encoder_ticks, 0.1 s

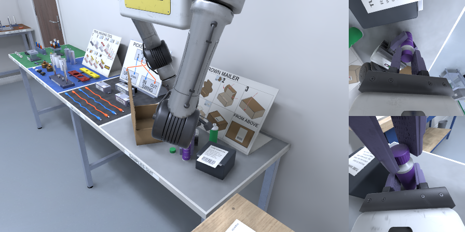R joints -28 2 -58 35 14 68 154, -66 18 49, 70 69 -18, 70 -71 0, 33. L joints 25 1 -141 101 14 -81 -136, -69 16 112, 0 -1 -100, 99 -12 0, 26. Torso joints 676. Base. Camera 530 619 688, -58 -65 -49, -75 66 0
1724,2076,1392,2444,2210,2823,3796,33,2328,2059,441,3201,2210,1123,506,26,676,0,0,2048

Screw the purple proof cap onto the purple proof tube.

1724,2077,1392,2443,2209,2826,3798,28,2328,2059,442,3201,2210,1123,508,36,676,0,0,2048
